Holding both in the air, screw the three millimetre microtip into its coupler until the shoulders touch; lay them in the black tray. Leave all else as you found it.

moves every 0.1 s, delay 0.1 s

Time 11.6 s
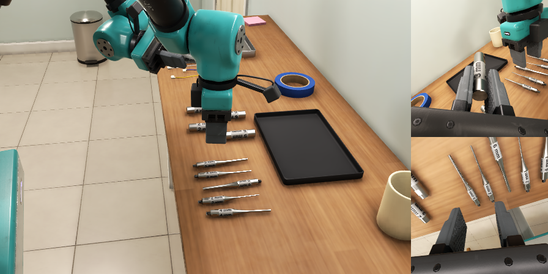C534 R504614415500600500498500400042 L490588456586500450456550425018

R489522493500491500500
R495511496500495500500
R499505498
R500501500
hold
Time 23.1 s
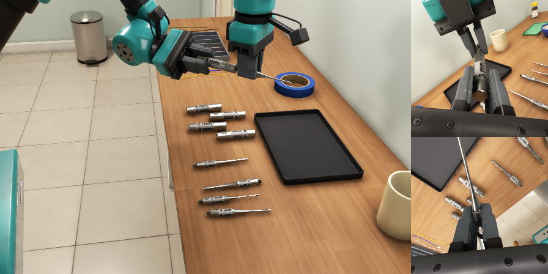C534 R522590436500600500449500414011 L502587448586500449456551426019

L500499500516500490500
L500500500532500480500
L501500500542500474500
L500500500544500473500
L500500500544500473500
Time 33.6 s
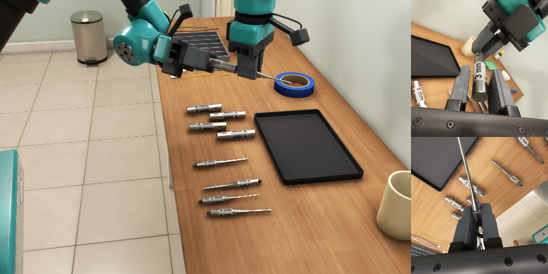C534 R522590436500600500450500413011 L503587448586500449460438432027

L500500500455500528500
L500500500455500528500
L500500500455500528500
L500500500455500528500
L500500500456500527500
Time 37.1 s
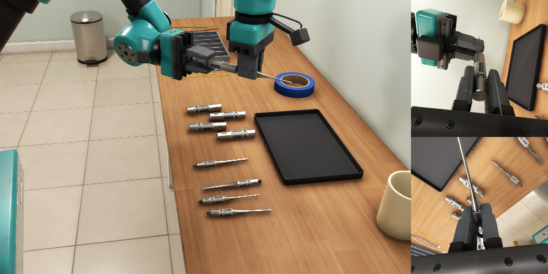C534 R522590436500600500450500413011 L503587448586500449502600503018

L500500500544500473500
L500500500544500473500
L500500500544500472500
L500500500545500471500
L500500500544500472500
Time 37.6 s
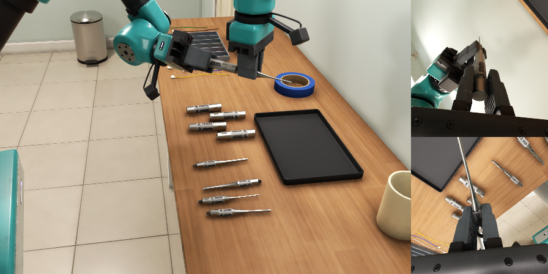C534 R522590436501600500450500414011 L503587448586501449543552574018

L500500500544500472500
L500500500545501472500
L500500500545501472500
L500500500545501472500
L500500500544501472500
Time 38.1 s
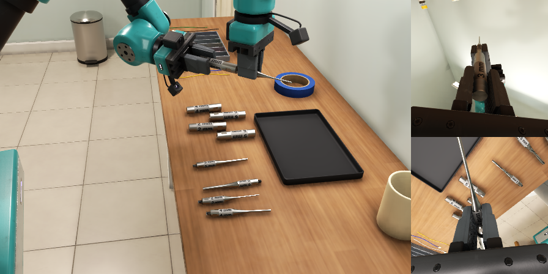C534 R522590436501600500449500414011 L503587448587501450546457578018

L500500500544501472500
L500500500544501472500
L500500500545501472500
L500500500545501472500
L500500500544500473500
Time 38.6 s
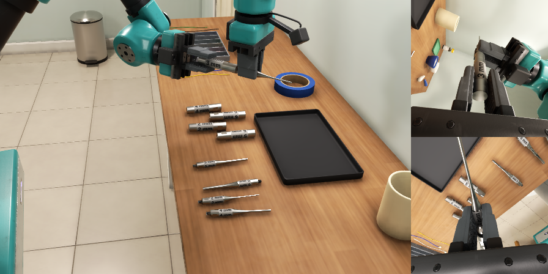C534 R522590436500600500449500414011 L503587448586500450507401512018

L501500500545500473500
L501500500545501473500
L500500500545501472500
R499500500 L500500500545500472500
L500500500536500478500
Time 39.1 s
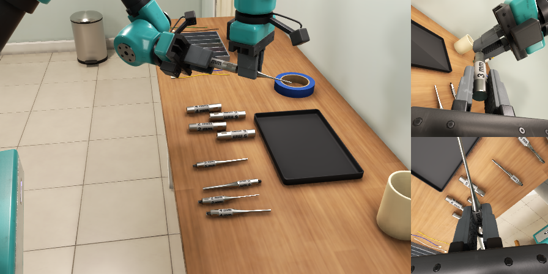C534 R522590436500600500449500414011 L503587448586500449462434435018

L501500500519500489500
hold
hold
L500500500499500501510
L499500501495500503509
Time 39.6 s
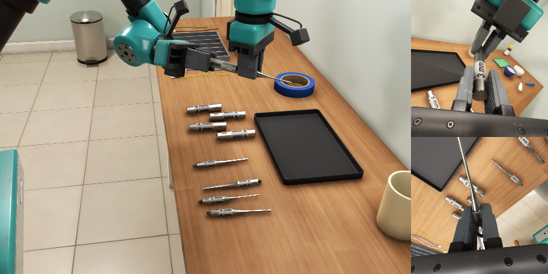C534 R522590436500600500449500414011 L503587448586500450452467418018

L499500501480500512500
L500500500464500522500
L500500500457500527500
L500500500456500528500
L500500500456500527500
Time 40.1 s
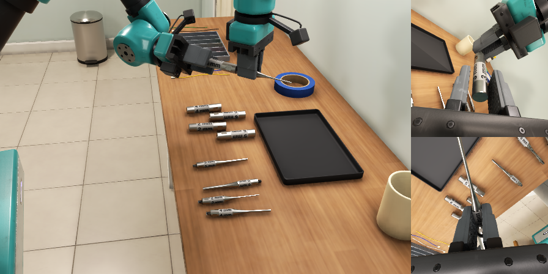C534 R522590436500600500450500413011 L503587448586500450468424444027

L500500500455500527500
L500500500455500528500
L500500500455500527500
L500500500455500527500
L500500500455500528500
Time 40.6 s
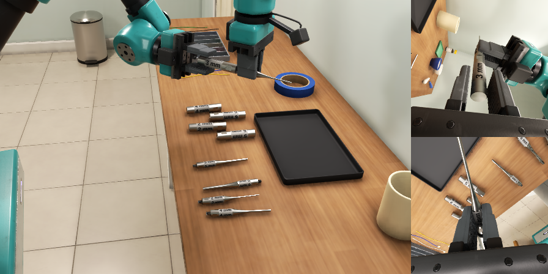C534 R522590436500600500450500413011 L503587448586500450514404523027

L500500500456500527500
L500500500456500527500
L500500500455500528500
L500500500455500528500
L500500500455500527500
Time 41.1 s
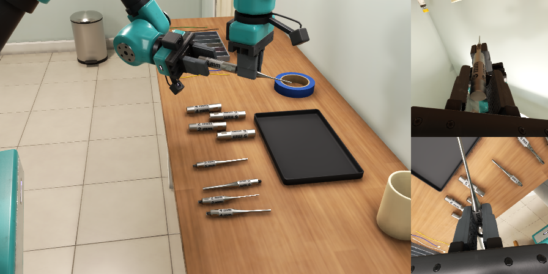C534 R522590436500600500450500413011 L503587448586500449548470582027

L500500500456500527500
L500500500456500528500
L500500500456500528500
L500500500455500527500
L500500500455500527500
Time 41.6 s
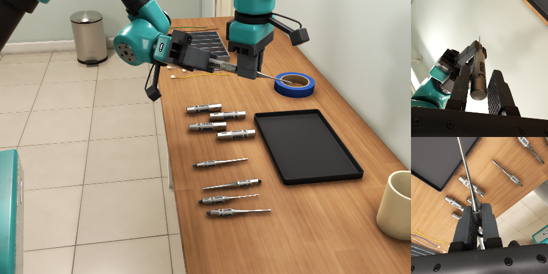C534 R522590436500600500450500413011 L503587448586500449540562567027

L500500500456500528500
L500500500455500528500
L500500500455500528500
L500500500456500528500
L500499500456500527500
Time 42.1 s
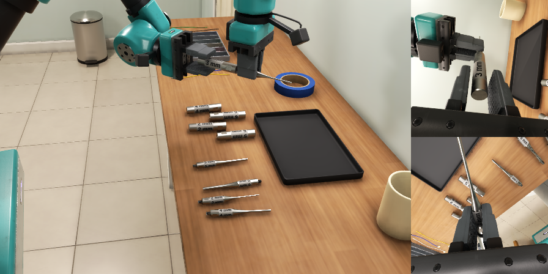C534 R522590436500600500450500413011 L503587448586500449495600492027

L500500500455500528500
L500501500456500527495
L500500500468500520500
L500500500486500509483
hold
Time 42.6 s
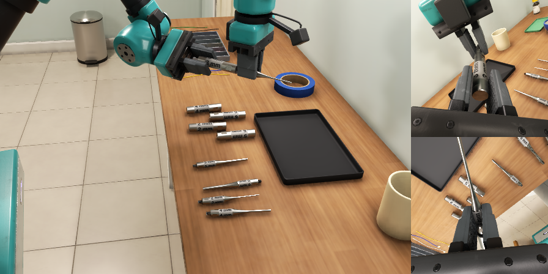C534 R522590436500600500450500413011 L503587448586500449458555428022

L500500500501500499500
L500500500515500491500
L500500500532500480500
L500500500542500474500
L500500500544500473500
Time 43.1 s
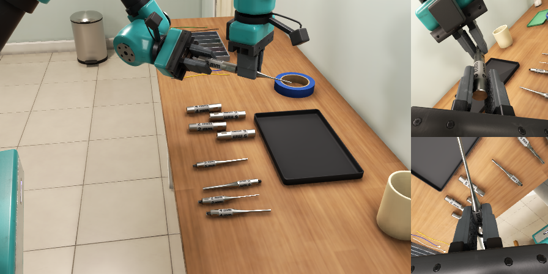C534 R522590436500600500450500414011 L503587448586500449465573441018

L500499500545500472500
L500500500545500472500
L500500500545500472500
L500500500545500472500
L500500500544500472500
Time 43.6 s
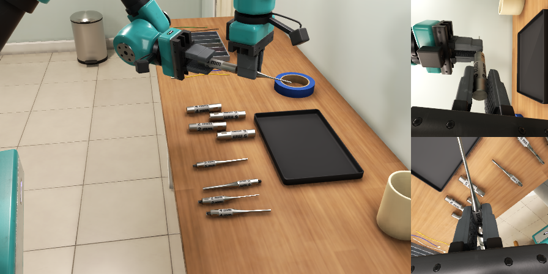C534 R522590436500600500450500414011 L503587448586500449512597521018

L500500500545500472500
L500500500545500472500
L500500500544501472500
L500500500545501472500
L500500500545500472500
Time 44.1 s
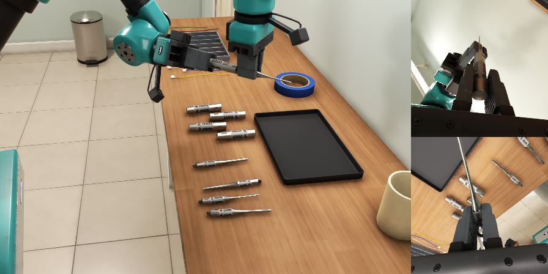C534 R522590436500600500449500414011 L503587448586500450547534581018

L500500500544500472500
L500500500545501472500
L500500500545501472500
L500500500544500472500
L501500500544500472500
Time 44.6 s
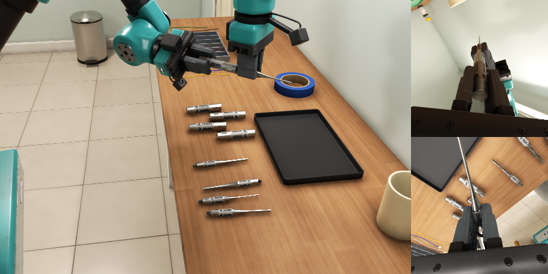C534 R522590436500600500449500414011 L503587448586500450540440569018

L500500500545501472500
L500500500545501472500
L500500500545500472500
L501500500545500472500
L501500500545500472500
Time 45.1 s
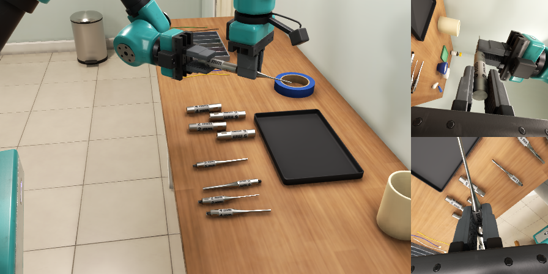C534 R522590436500600500449500414011 L503587448586500450497400495018

L500500500545500472500
L500500500545500472500
L500499500545500472500
L501499500536500478500
L501499500519500488500
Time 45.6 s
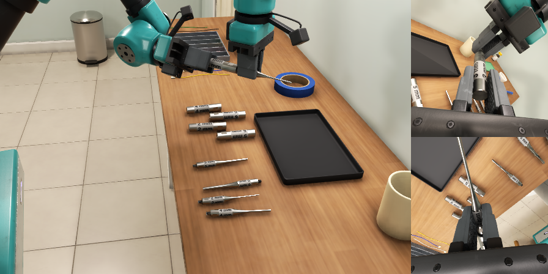C534 R522590436500600500449500414011 L503587448586500450456450425018

hold
L500500500
hold
L500500500499500500510
L500500501499500501509
L500500501490500506500
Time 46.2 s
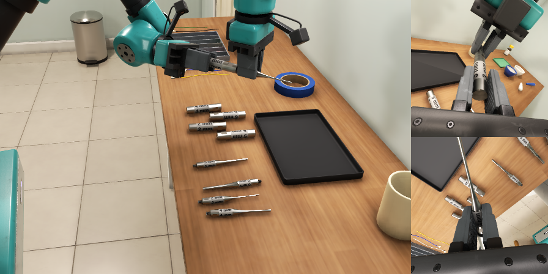C534 R522590436500600500450500414011 L503587448586500450452468418022

L499500500473500517500
L499500500460500525500
L500500500456500527500
L500500500455500527500
L500500500455500527500
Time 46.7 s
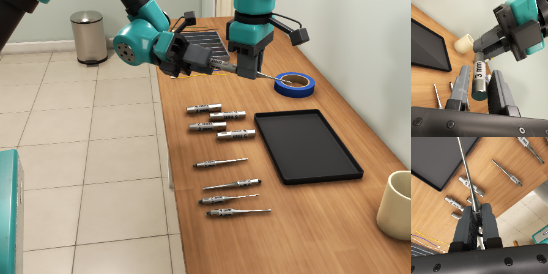C534 R522590436500600500450500413011 L503587448586500450470419449027

L500500500455500527500
L500500500455500528500
L500500500455500528500
L500500500456500527500
L500500500455500527500
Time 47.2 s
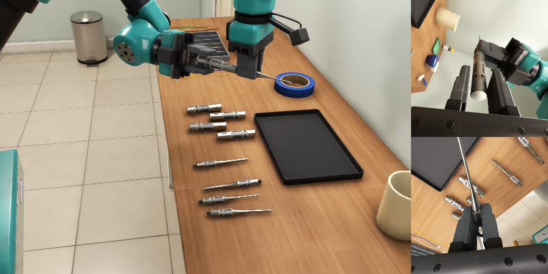C534 R522590436500600500450500413011 L503587448586500450518406530027

L500500500455500527500
L500500500456500527500
L500500500456500528500
L500500500456500528500
L500500500455500527500
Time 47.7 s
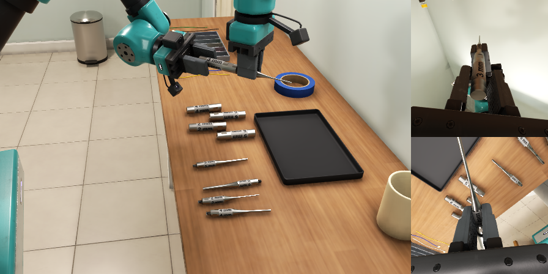C534 R522590436500600500450500413011 L503587448586500449549477584027

L500500500455500527500
L500500500455500527500
L500500500456500528500
L500500500456500528500
L500500500455500528500
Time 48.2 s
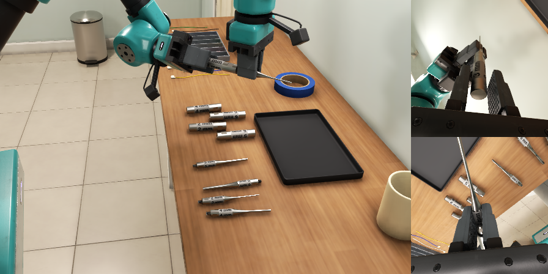C534 R522590436500600500450500413011 L503587448586500449537568563027

L500500500456500527500
L500500500456500527500
L500500500456500527500
L500500500455500528500
L500500500455500528500
